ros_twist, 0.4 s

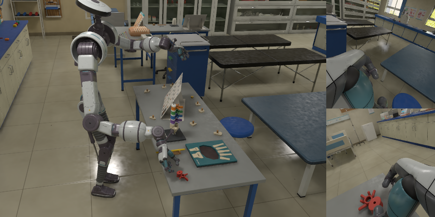R 635 -676 47, 68 -28 -68, -38 -93 0, 31, tips 24 22 136, 24 94 137, 9 55 93. L 692 402 397, 66 -25 -71, -34 -94 1, 31, tips 24 -23 135, 24 -94 137, 9 -54 93. Base. Camera 607 -2115 1210, -4 89 -46, 100 6 3

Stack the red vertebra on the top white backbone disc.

right_twist: {linear: {x: 0.033, y: -0.009, z: -0.034}, angular: {x: 0.00, y: 0.00, z: 0.00}}
right_gripper: {position: 0.028}
right_thumb: {thumb_x: 0.000, thumb_y: 0.005, thumb_z: -0.004}
right_index: {index_x: 0.000, index_y: -0.005, index_z: -0.004}
right_middle: {middle_x: 0.000, middle_y: 0.000, middle_z: 0.000}
left_twist: {linear: {x: 0.000, y: 0.000, z: 0.000}, angular: {x: 0.00, y: 0.00, z: 0.00}}
left_gripper: {position: 0.031}
left_thumb: {thumb_x: 0.000, thumb_y: 0.000, thumb_z: 0.000}
left_index: {index_x: 0.000, index_y: 0.000, index_z: 0.000}
left_middle: {middle_x: 0.000, middle_y: 0.000, middle_z: 0.000}
cmd_vel: {linear: {x: 0.000, y: 0.000}, angular: {z: 0.000}}
